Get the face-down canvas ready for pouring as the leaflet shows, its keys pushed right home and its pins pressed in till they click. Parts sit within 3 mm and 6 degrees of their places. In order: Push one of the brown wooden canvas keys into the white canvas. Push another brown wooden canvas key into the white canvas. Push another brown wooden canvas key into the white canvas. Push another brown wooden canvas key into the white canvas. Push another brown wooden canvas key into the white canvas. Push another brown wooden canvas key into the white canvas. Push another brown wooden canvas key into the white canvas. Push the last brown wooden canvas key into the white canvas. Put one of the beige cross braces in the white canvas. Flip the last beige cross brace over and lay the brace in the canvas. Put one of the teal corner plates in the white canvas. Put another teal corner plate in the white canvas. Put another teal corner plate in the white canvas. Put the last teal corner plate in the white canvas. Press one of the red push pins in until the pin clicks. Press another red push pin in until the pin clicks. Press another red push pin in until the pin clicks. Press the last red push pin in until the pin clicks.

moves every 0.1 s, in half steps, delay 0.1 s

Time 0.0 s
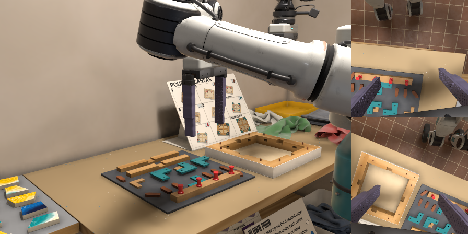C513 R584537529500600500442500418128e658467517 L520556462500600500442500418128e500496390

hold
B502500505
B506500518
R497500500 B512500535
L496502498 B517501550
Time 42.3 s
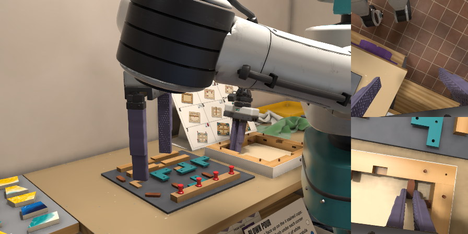C513 R556609571484598486434500575015e629518547 L492556403500600500474500403128e502499329

R499498498509500489500
R498496497515500482500
R498492497517500478500
R494492495515500482500
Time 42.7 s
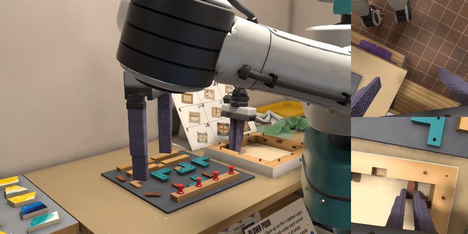C513 R556608571495600496434500575015e626518548 L492556403500600500474500403128e502499329

R490494493509500489500
R486496490505500494500
R485498489
R488500489
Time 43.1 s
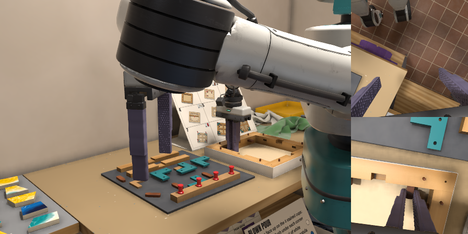C513 R553607569501600501434500575015e622519550 L492556403500600500474500403128e502499329

R491500491
hold
hold
R499500498498500501515
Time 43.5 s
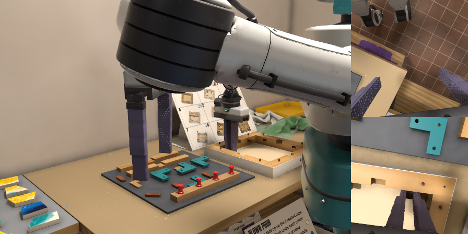C513 R552607568501600501434500575015e621519550 L492556403500600500474500403128e502499329

R499500498498500501509
hold
hold
hold
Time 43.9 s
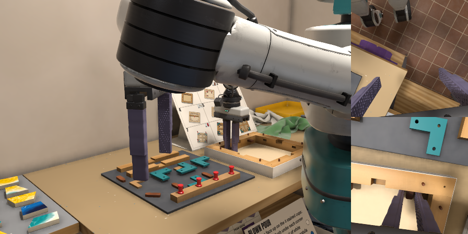C513 R552607567501600500434500575024e621519550 L492556403500600500474500403128e502499329

hold
R501498502
R501492502
R501482502
R499466498
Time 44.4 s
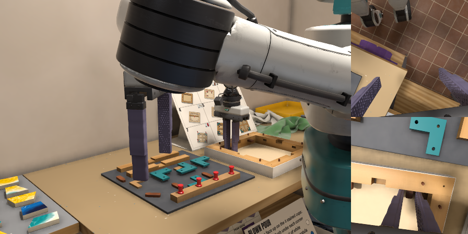C513 R552605568501600500434500575024e622519550 L492556403500600500474500403128e502499329

R494452492502504499500
R479458471502510499500
R460472450500514500500
R446486433500518500500
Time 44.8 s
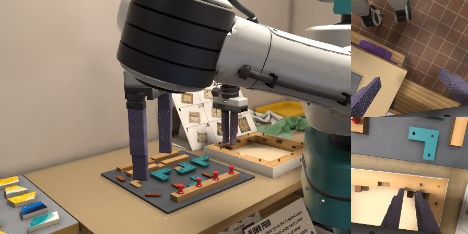C513 R547597562501600501439500579024e620519550 L492556403500600500474500403128e502499329

R440496425500522500500
R439502421500524500500
R436500420498524501500
R436500420498522501500e429500506
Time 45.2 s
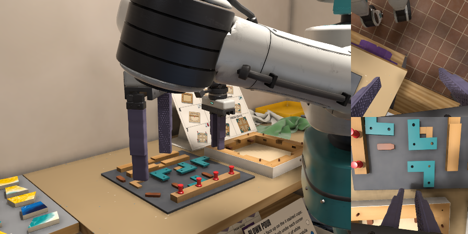C513 R534596545501600501454499589024e608521552 L492556403500600500474500403128e502499329

R436500420498522501500e424500500
R435498421498524501500e422502497
R438502419500524500500e417510490
R436500420500524500500e414508485
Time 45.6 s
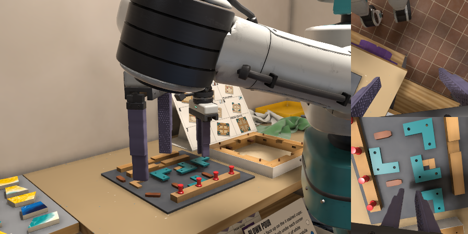C513 R520596527501600501470499595024e590521551 L492556403500600500474500403128e502499329

R436502420498524501500
R436500420498522501500
R436500420498522501500
R436500420500524503500
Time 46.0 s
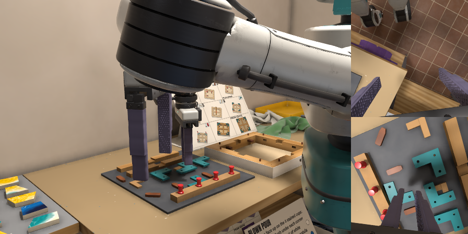C513 R506596509501600500487500599024e571523545 L492556403500600500474500403128e502499329

R436500420500524503500
R437500422500522500500
R440504425500522500500
R452516439500518503500
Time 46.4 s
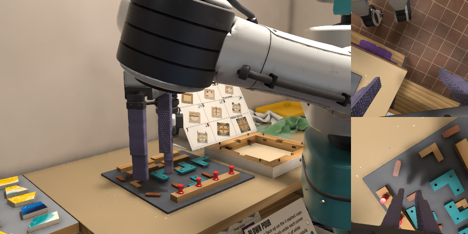C513 R493597492501600500505500600024e554525534 L492556403500600500474500403128e502499329

R464528457500512503500
R479530478e482510481
R494526492e491506491
R499516498e500500500
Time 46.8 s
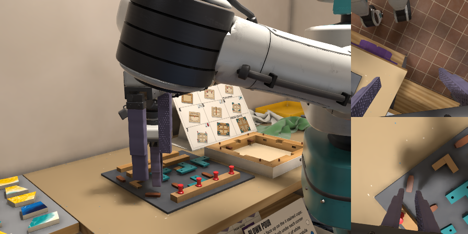C513 R488603486501600500510500599024e549527529 L492556403500600500474500403128e502499329

Re500502500
hold
R501500502500502500500
hold
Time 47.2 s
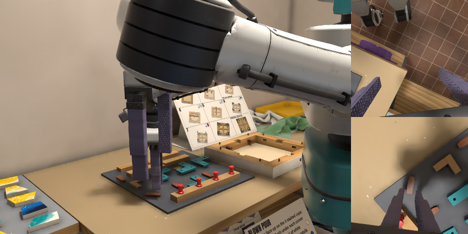C513 R488603486500600500511500599024e549527529 L492556403500600500474500403128e502499329

hold
R500508500
R500516500
R500526500
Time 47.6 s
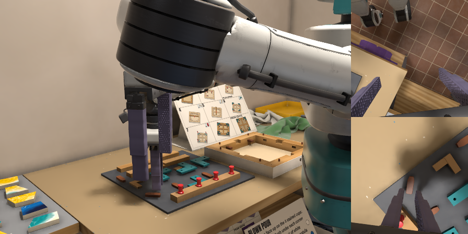C513 R488605486500600500511500599024e549528529 L492556403500600500474500403128e502499329

R500532500
R502526499
R500516500
hold
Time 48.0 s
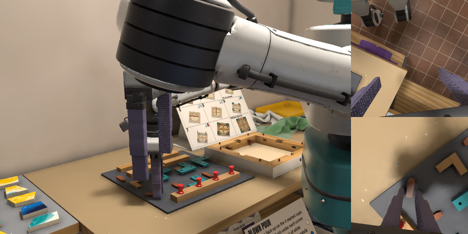C513 R488610486500600500511500599024e549530528 L492556403500600500474500403128e502499329

R500502500
R500500500500500500476
hold
hold
hold
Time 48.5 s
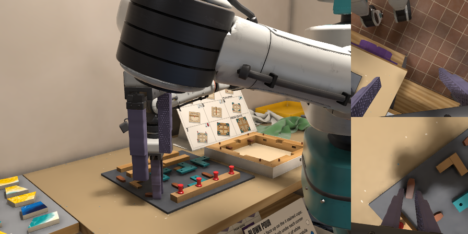C513 R488611486500600500511500599015e549531528 L492556403500600500474500403128e502499329

hold
hold
R500488500
R500472500
R501450502500498500500
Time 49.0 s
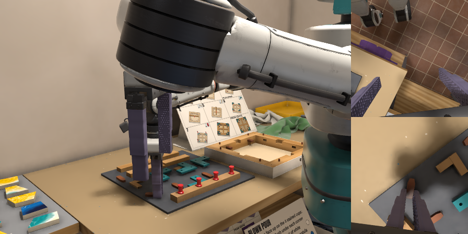C513 R488609486500600500511500599015e549529529 L492556403500600500474500403128e502499329

R507438503500496500500
R517448510499488498500
R527466518499480498500
R538484527496472498500
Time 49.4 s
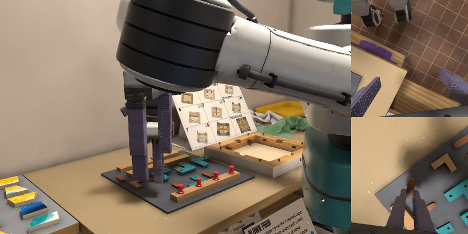C513 R490598488500600500504500600015e552525532 L492556403500600500474500403128e502499329

R546494531496466498500
R551500530496464498500
R551500530498464497500
R549500531498464497500
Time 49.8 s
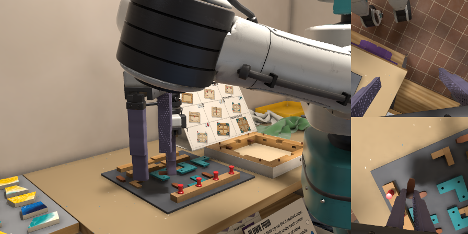C513 R500596494501600497479503598015e562524540 L492556403500600500474500403128e502499329

R547500533496464498500
R549500531496464498500
R549500531496464498500
R549500531496464498500
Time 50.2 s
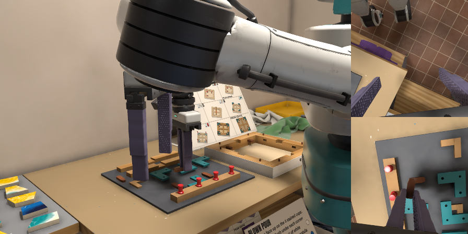C513 R511596501503600495453506588015e573524546 L492556403500600500474500403128e502499329

R549500531496464498500
R549502531497464500500
R549502531496464501500
R549500531494464499500
